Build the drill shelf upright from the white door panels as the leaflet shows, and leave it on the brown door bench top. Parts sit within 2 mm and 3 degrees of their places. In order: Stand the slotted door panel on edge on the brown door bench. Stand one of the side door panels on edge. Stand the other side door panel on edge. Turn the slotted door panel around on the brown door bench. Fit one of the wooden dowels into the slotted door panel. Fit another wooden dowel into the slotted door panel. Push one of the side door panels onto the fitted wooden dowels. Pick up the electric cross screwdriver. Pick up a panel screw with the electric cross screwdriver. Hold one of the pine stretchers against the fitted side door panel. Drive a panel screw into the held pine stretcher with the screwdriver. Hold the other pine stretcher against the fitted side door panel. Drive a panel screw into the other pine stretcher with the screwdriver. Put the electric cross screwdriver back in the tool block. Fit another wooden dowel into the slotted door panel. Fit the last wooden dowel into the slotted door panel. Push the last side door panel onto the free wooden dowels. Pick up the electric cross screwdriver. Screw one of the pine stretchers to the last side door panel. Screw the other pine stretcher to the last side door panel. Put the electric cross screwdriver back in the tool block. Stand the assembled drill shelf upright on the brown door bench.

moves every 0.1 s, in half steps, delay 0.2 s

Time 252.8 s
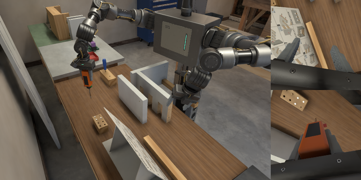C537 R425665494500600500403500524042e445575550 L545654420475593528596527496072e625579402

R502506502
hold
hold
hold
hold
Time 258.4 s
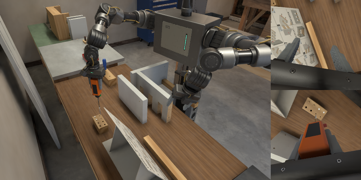C537 R442663471500600499403500524042e456578530 L545654420475593528596527496072e625579402

hold
hold
L502504500500508500500
L501510496498516498500
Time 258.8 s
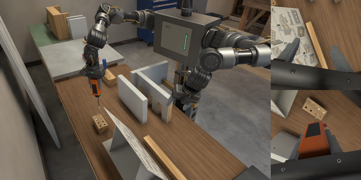C537 R442663471500600500403500524042e456578530 L545654420475593528596527496072e625579402

L500518490495528497500
L499526486493540497500
L499532484493550497500
L503536481493556495500
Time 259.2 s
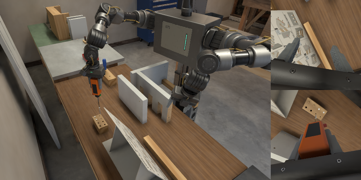C537 R442663471500600500403500524042e456578530 L545657418480593529595526482072e622578401

L503536481493558495500
L502538479491560496500e432486507
L502538477491560496500e434500504
L502536477491560496500e436510504
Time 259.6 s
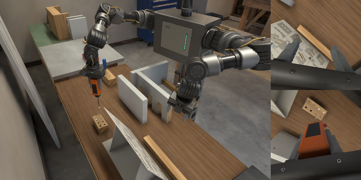C537 R442663471500600500403500524042e456578530 L545664414494595530581522446072e610578401

L500538478491558496500
L500538478491560496497
L501536475491560496500
L501536475491560496500
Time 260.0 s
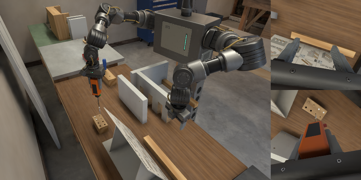C537 R442663471500600500403500524042e456578530 L545672410508597524553516417072e598579403

L499538476491558496497e450522507
L498538476491558496494
L499538474493560495500
L499536472491560496500
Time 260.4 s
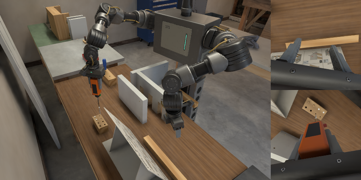C537 R442663471500600499403500524042e456578530 L545680405519597513515510402063e586581405

L497536474491560496500e471524506
L496534476491558496495e474524505
L497536474491558496500e482530501
L497538472491560496497e486528501
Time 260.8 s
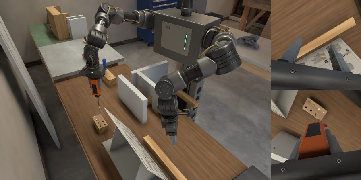C537 R442663471500600500403500524042e456578530 L544687399524597498473505404058e578584407

L495536474493560495500e490526500
L495536474493560495500e492524500
L496534476493554497500e505534493
L494528481493548497500e514540489
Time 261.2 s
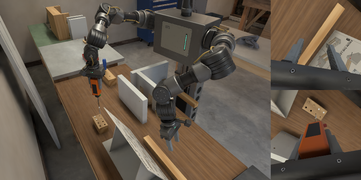C537 R442663471500600500403500524042e456578530 L543694394524596484441502419055e575590407

L497520484493536497500e513530492
L498514490496524499500
L497506496498512500500
L500502500
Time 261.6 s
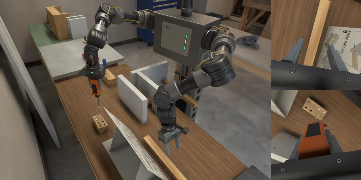C537 R442663471500600500403500524042e456578530 L542700390519594472416500445055e576597406

hold
hold
hold
L503512495
L506526491
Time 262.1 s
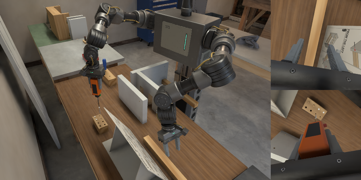C537 R442663471500600500403500524042e456578530 L542701389518594471415500448055e577597405

L510546486e507544495
Re500500500 L512562479e511562494
Re504496499 L519582474498498500500e516582499
L521594470e511582502
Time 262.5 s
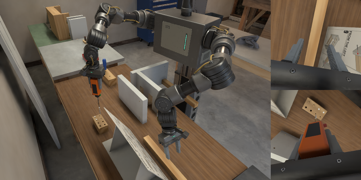C537 R442663471500600499403500524042e456578530 L543706388518594471415500448055e577602405

L519592472e503572507
L518584474e500562510
L513568481
L510548486
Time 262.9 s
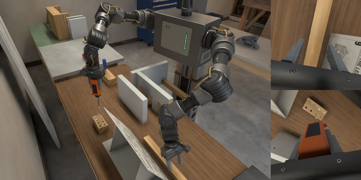C537 R442663471500600500403500524042e456577530 L546723382518594471415500447055e579617405

L506530491
L505518495
L502508498
hold
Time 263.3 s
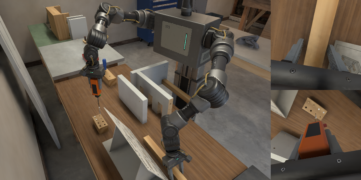C537 R442663471500600500403500524042e456577530 L549735379518594471415500447055e578625407

hold
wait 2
L500498500500500500460
L500498500500500500460
L500498500500500500460
